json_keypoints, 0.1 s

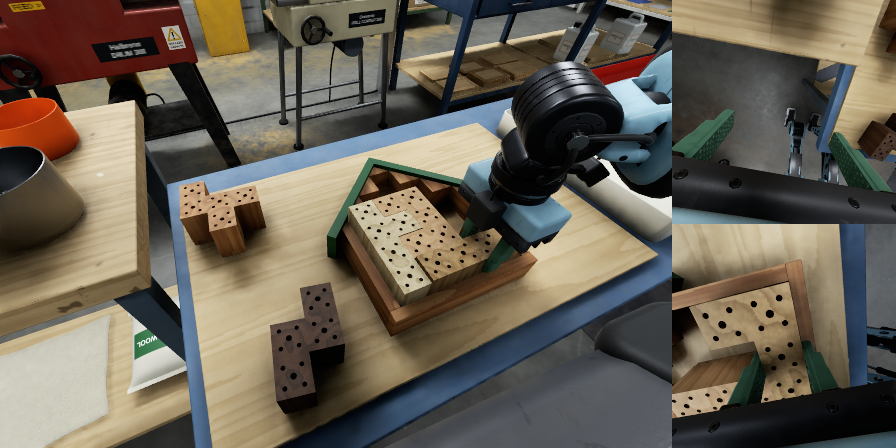R 387 -308 867, 0 0 -100, -100 -5 0, 40. L 417 270 1029, 0 0 -100, 0 -100 0, 110. Base. Head -20 49. Camera 215 -27 1218, 62 -23 -75, -34 -94 0
{"right": {"points": [386.8, -307.5, 986.5, 417.5, -306.3, 866.6, 357.1, -309.3, 866.4]}, "left": {"points": [417.3, 270.0, 1149.3, 417.4, 204.9, 1029.3, 417.2, 334.9, 1029.2]}, "base": [0.0, 0.0, 0.000], "head": [-0.352, 0.851]}

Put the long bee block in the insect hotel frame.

{"right": {"points": [386.7, -307.4, 982.2, 412.7, -306.5, 862.4, 362.3, -309.1, 862.1]}, "left": {"points": [416.8, 270.0, 1149.2, 416.8, 204.9, 1029.2, 416.7, 334.9, 1029.1]}}
